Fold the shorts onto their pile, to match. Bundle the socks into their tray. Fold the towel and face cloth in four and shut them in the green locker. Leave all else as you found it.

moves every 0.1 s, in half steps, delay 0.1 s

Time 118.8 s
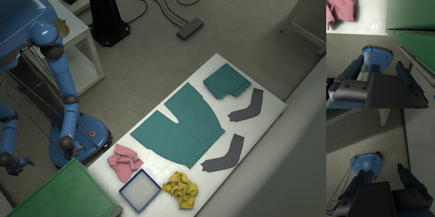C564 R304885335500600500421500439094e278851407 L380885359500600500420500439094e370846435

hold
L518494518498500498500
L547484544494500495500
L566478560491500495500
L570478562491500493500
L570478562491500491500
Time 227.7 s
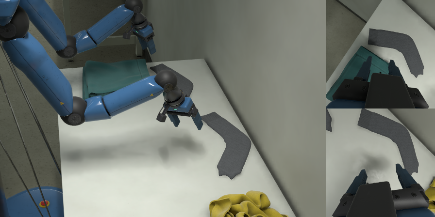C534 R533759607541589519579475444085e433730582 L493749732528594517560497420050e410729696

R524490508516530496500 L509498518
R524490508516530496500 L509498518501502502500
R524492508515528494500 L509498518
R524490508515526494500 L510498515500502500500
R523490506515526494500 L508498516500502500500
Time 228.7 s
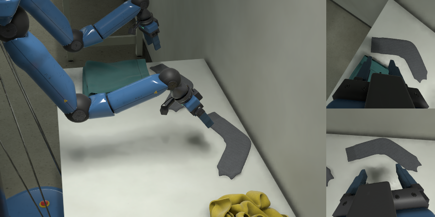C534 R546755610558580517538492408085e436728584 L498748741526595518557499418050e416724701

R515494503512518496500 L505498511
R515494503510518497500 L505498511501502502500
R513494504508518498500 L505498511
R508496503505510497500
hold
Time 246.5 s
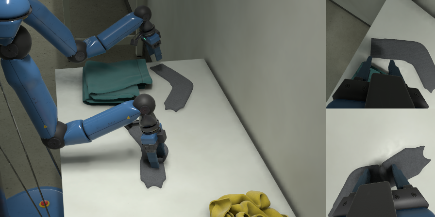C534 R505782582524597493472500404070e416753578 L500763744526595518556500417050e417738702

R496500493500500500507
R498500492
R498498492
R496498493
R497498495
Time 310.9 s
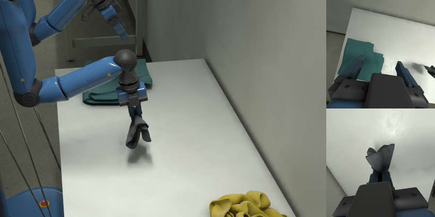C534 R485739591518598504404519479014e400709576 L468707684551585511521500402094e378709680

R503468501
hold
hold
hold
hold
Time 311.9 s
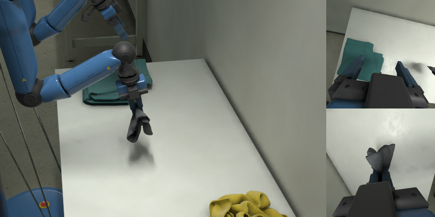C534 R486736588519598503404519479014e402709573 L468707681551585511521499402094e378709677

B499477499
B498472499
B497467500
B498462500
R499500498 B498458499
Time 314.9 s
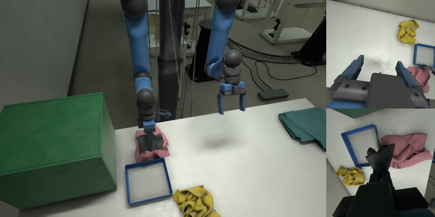C547 R486682365504598481480520596014e472654449 L580652382511585449402500479094e575654473

hold
hold
hold
hold
hold
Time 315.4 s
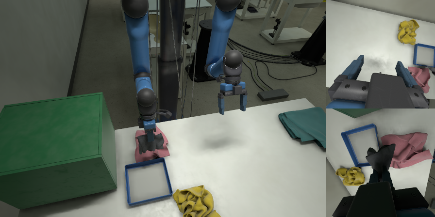C547 R486682365504598481480520596014e472654449 L580652382511585449402500479094e575654473

hold
hold
hold
R494500479
R489502456497500499500
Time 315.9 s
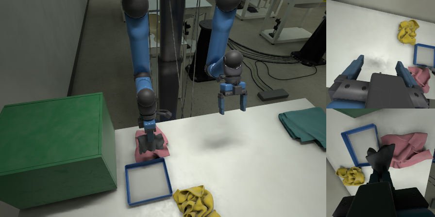C547 R486682363504598481480520596014e472654448 L580652383511585449402500479094e575654473

R487506448
R488510445
R490512445496498500500
R488514445
R488520445496500500500
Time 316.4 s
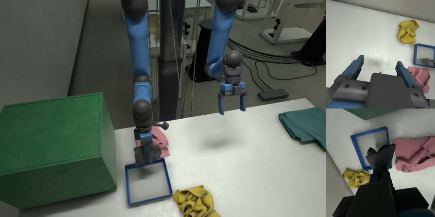C547 R483685348505598479479521595014e473652436 L580652382511585449402500479094e575654473

R490526445
R493530445495500498500
R496532446
R499538449496498500500
R501544453496498500500
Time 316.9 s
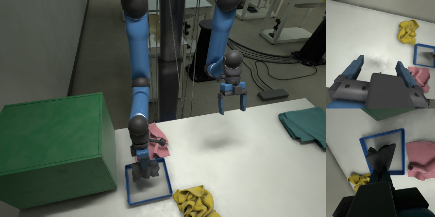C547 R481695332505597476478524595014e473649426 L580652382511585449402500479094e575654473

R504552458493500499500
R504560467492500497500
R500560487489500496500
R497554508483500497500
R496548524480500496500
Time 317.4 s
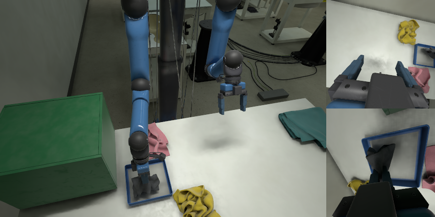C547 R481711327508594467479534592013e472648425 L580652382511585449402500479094e575654473

R494540532478500496500
R494534532478500496500
R494530532480500496500
R493526530482500496500
R495522530485500496500
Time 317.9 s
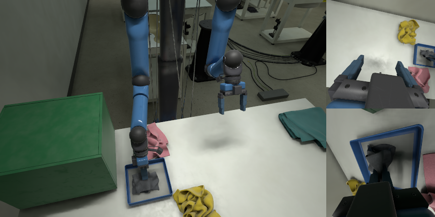C547 R479720336511586450481551584013e471653442 L580652383511585449402500479094e575654473

R496512518490500498500
hold
hold
hold
hold
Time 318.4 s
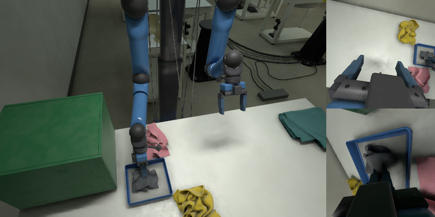C547 R479721337512585448481553582013e471654446 L580652383511585449402500479094e575654473

R501500502
hold
R501500502
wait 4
R501502502500500500511
R500504504500500500525
R501506506
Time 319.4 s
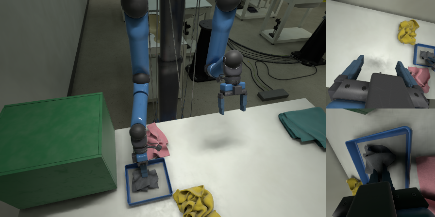C547 R479721338512585448481553583013e471654446 L580652383511585449402500479094e575654473

R500506509502500499529
R500498504
R499492503
R498482510
R496468520
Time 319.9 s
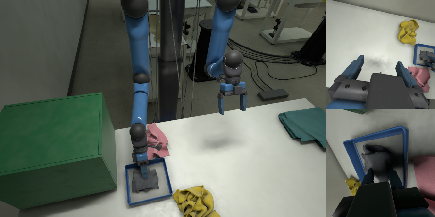C547 R479721339512585448481553583042e471654449 L580652383511585449402500479094e575654473

R494454528
R492444533500500500540
R496442533507500501540
R504444530515500504540
R512440532522500504540
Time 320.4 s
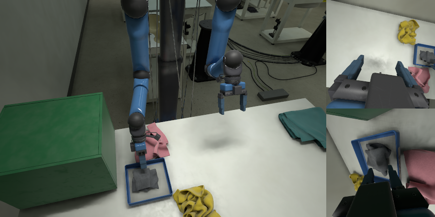C547 R478707348511587452481550585047e470655456 L580652383511585449402500479094e575654473

R515436539525500505539
R522432545522500504500
R529432550520500504500
R535438552515498504500
R538444550513498503500
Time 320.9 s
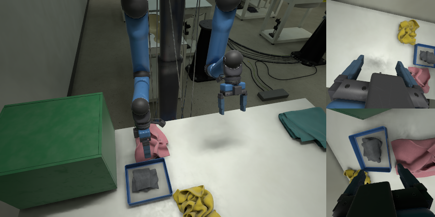C547 R484689360507595469479532592094e471655455 L580652382511585449402500479094e575654473

R539454547510500502500
R536464540510500502500
R522482522
hold
R502500499
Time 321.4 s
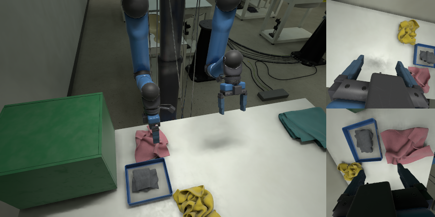C547 R492679369506597476478525594094e471655455 L580652383511585449402500479094e575654473

hold
R499500503500500500460 L498500501500502500460
R498502514500498500460 L494508501504514494460
R496504524503498501460 L488514499507526487460
R495506530503496501500 L484518499507530487462
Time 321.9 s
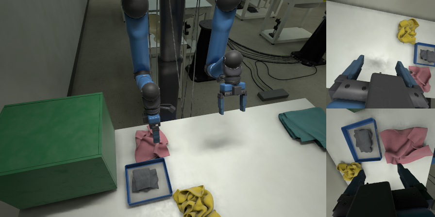C547 R491680372506597477478524594081e471655457 L579654382510586450401505489071e575654473

R494508532503496501464 L481518498507532487500
R494510532503496501500 L481518498509532487500
R495510534504496503500 L481516498509530487500
R494510537504496503500 L481518498507532487500
R495512538504496503500 L481518498507532487500
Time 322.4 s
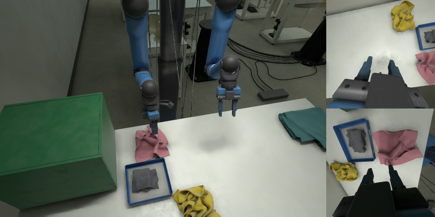C547 R489683381505598480473521594045e469654466 L573659382506589455404517520048e575654472

R496514542503494501500 L481518498509532487500
R497516544503494501500 L480518496509532487500
R495516543504494503500 L480518496507530487500
R495518543504494503500 L479518497506530486500
R497518544505494502500 L479516497506532486500
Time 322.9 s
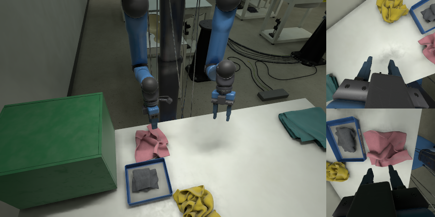C547 R488687392504598482468518593045e465652477 L568664381505591460415525547048e574654471

R500520545508492503500 L479518497509532487500
R501520542508492503500 L479518497509530487500
R503520541508492503500 L478518496507530487500
R504522538508492503500 L476518496507532487500
R505522538508492503500 L477518498509532487500
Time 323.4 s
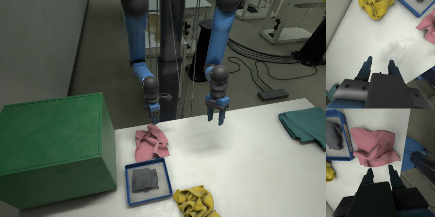C547 R489692404503599489461511591045e461650485 L562669380506593465437531571048e573654468

R506520535508492503500 L476518496508532489500
R507518532508492503500 L476518496506532490500
R508518530507494501500 L474518497507532492500
R507518528507494501500 L473518496508532494500
R506518526507494501500 L472518494508534494500
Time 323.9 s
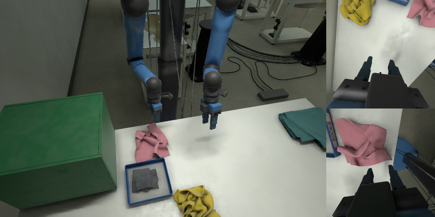C547 R490698413501600497455503589045e457649487 L555674379505595470466530589048e571653465

R507516523505496502500 L470518495506534495500
R504508513503498501500 L470518495506534495500
L470518495506534495500
R500500500 L470518495506534495500
L469518496508532494500
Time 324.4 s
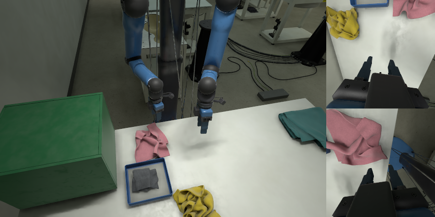C547 R491700417500600500452500588045e455648488 L547679377502597475499525597048e569652462

L468520494508532494500
L468518494507534496500
L466518495507534496500
L466518495508534494500
L465518493508534494500
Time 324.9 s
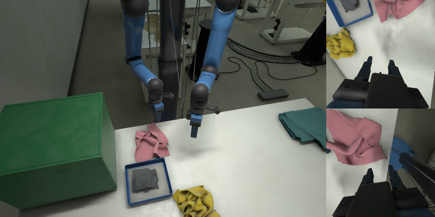C547 R491701417500600500452500588045e455648488 L537685376501599483534515593048e565650456

L465518493506534495500
L465516493506534495500
L466516495506534495500
L464516496507532496500
L462516495507534496500
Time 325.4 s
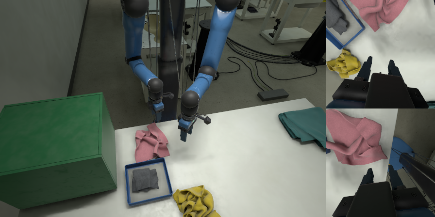C547 R491701417500600500452500588045e455648488 L527690374502599490563507577048e560648450

L459514494505534497500
L457514495504534500500
L457514495505534502500
L455514496506534499500
L455514496504534500500
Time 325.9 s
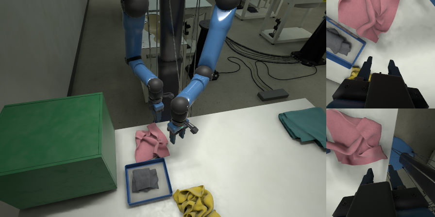C547 R491701417500600500452500588045e455648488 L515695372501600495585502553048e554644444

L453514496505534502500
L451512496507534501500
L455510496504532500500
L472506498502520499500
hold
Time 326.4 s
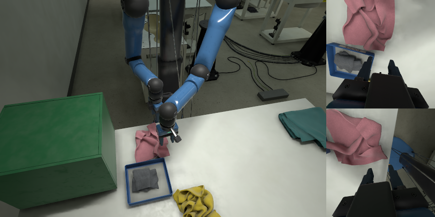C547 R491701417500600500452500588045e455648488 L504698371500600500596500527048e547638438

hold
L503500501
hold
hold
R500504500 L500504500
